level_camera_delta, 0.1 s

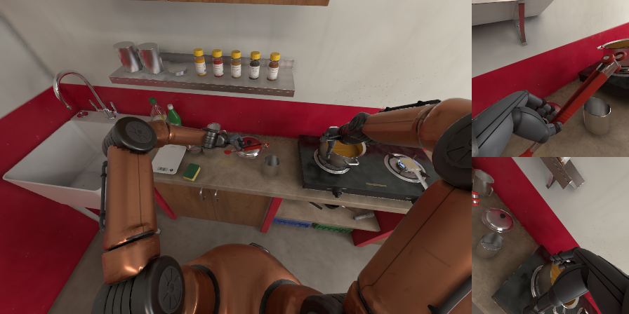R 346 490 449, 0 100 0, 14 0 99, 81, tips 13 -10 103, 18 89 104, 3 90 105, -11 90 102. L 34 622 562, 55 83 -11, -29 6 -96, 6, tips 12 -30 103, 18 -48 105, 4 -49 105, -11 -54 101. Camera 1616, 0 78 63, 100 0 0

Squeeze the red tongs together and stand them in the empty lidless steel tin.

R500500500 L532482502496496483494t504478491i499515494m500507496r500501500
